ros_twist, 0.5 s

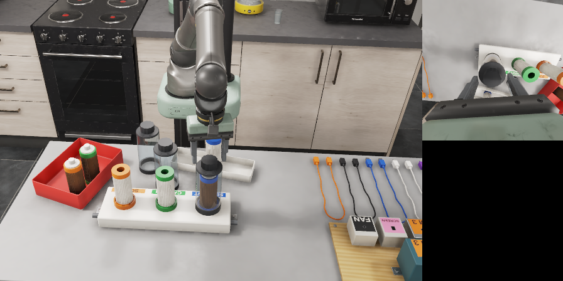R 653 126 224, -1 0 -100, 21 -98 0, 66. Base. Camera 1514 161 911, -81 -3 -59, -5 100 2

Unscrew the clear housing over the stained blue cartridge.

twist: {linear: {x: -0.001, y: 0.001, z: -0.029}, angular: {x: -0.01, y: -0.01, z: -0.10}}
gripper: {position: 0.066}
cmd_vel: {linear: {x: 0.000, y: 0.000}, angular: {z: 0.000}}
